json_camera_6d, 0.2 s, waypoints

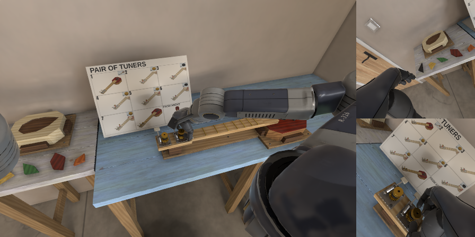R 15 56 629, 1 73 68, -54 -57 62, 18, tips 17 24 106, 17 71 108, 6 44 74, -10 41 66, -21 39 59. L -537 191 238, 0 73 68, 53 58 -62, 96, tips 15 12 123, 21 -106 124, 4 -106 125, -13 -107 122, -28 -104 102. Base. Camera 1371, 0 -73 -68
{"right": {"position": [0.015, 0.056, 0.629], "rotation": [-0.842, 0.375, -0.388, -0.539, -0.567, 0.622], "gripper": 0.018, "thumb": [0.017, 0.024, 0.106], "index": [0.017, 0.071, 0.108], "middle": [0.006, 0.044, 0.074], "ring": [-0.010, 0.041, 0.066], "little": [-0.021, 0.039, 0.059]}, "left": {"position": [-0.537, 0.191, 0.238], "rotation": [0.849, -0.360, 0.386, 0.528, 0.580, -0.620], "gripper": 0.096, "thumb": [0.015, 0.012, 0.123], "index": [0.021, -0.106, 0.124], "middle": [0.004, -0.106, 0.125], "ring": [-0.013, -0.107, 0.122], "little": [-0.028, -0.104, 0.102]}, "base": [0.000, 0.000, 0.000]}

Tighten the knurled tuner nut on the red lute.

{"right": {"position": [0.015, 0.054, 0.631], "rotation": [-0.654, 0.518, -0.551, -0.756, -0.451, 0.474], "gripper": 0.018, "thumb": [0.017, 0.024, 0.106], "index": [0.017, 0.071, 0.108], "middle": [0.006, 0.043, 0.074], "ring": [-0.010, 0.041, 0.066], "little": [-0.021, 0.039, 0.059]}, "left": {"position": [-0.538, 0.191, 0.239], "rotation": [0.849, -0.361, 0.386, 0.528, 0.581, -0.619], "gripper": 0.096, "thumb": [0.015, 0.012, 0.123], "index": [0.021, -0.106, 0.124], "middle": [0.004, -0.106, 0.125], "ring": [-0.013, -0.107, 0.122], "little": [-0.028, -0.104, 0.102]}, "base": [0.000, 0.000, 0.000]}
